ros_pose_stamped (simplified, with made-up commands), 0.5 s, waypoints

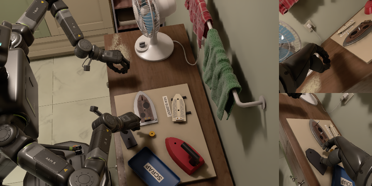R 435 -108 66, 7 2 -100, 86 51 7, 29, tips 15 24 125, 24 68 126, 6 69 126, -10 40 66, -21 39 59. L 455 214 73, 36 -8 -93, -90 21 -37, 20, tips 15 -29 124, 23 -62 126, 6 -65 126, -10 -41 64, -21 -39 58. Camera 422 -836 1343, 6 58 -82, 98 -19 -6
right_pose: {position: {x: 0.4352, y: -0.1077, z: 0.0662}, orientation: {x: 0.494, y: 0.869, z: 0.025, w: 0.025}}
right_gripper: {position: 0.0293}
right_thumb: {thumb_x: 0.0150, thumb_y: 0.0245, thumb_z: 0.1245}
right_index: {index_x: 0.0236, index_y: 0.0684, index_z: 0.1257}
right_middle: {middle_x: 0.0058, middle_y: 0.0691, middle_z: 0.1257}
right_ring: {ring_x: -0.0098, ring_y: 0.0401, ring_z: 0.0657}
right_little: {little_x: -0.0212, little_y: 0.0386, little_z: 0.0591}
left_pose: {position: {x: 0.4550, y: 0.2138, z: 0.0727}, orientation: {x: -0.610, y: 0.769, z: -0.148, w: 0.120}}
left_gripper: {position: 0.0201}
left_thumb: {thumb_x: 0.0149, thumb_y: -0.0286, thumb_z: 0.1242}
left_index: {index_x: 0.0233, index_y: -0.0624, index_z: 0.1257}
left_middle: {middle_x: 0.0060, middle_y: -0.0650, middle_z: 0.1256}
left_ring: {ring_x: -0.0097, ring_y: -0.0408, ring_z: 0.0640}
left_little: {little_x: -0.0214, little_y: -0.0389, little_z: 0.0578}

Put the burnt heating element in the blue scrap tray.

right_pose: {position: {x: 0.4861, y: -0.0789, z: 0.0878}, orientation: {x: 0.201, y: 0.974, z: 0.082, w: 0.065}}
right_gripper: {position: 0.0238}
right_thumb: {thumb_x: 0.0151, thumb_y: 0.0268, thumb_z: 0.1250}
right_index: {index_x: 0.0236, index_y: 0.0667, index_z: 0.1253}
right_middle: {middle_x: 0.0068, middle_y: 0.0666, middle_z: 0.1252}
right_ring: {ring_x: -0.0098, ring_y: 0.0401, ring_z: 0.0658}
right_little: {little_x: -0.0210, little_y: 0.0386, little_z: 0.0592}
left_pose: {position: {x: 0.4556, y: 0.2144, z: 0.0725}, orientation: {x: -0.610, y: 0.769, z: -0.148, w: 0.120}}
left_gripper: {position: 0.0166}
left_thumb: {thumb_x: 0.0150, thumb_y: -0.0314, thumb_z: 0.1236}
left_index: {index_x: 0.0230, index_y: -0.0613, index_z: 0.1254}
left_middle: {middle_x: 0.0060, middle_y: -0.0629, middle_z: 0.1248}
left_ring: {ring_x: -0.0098, ring_y: -0.0409, ring_z: 0.0641}
left_little: {little_x: -0.0211, little_y: -0.0389, little_z: 0.0579}
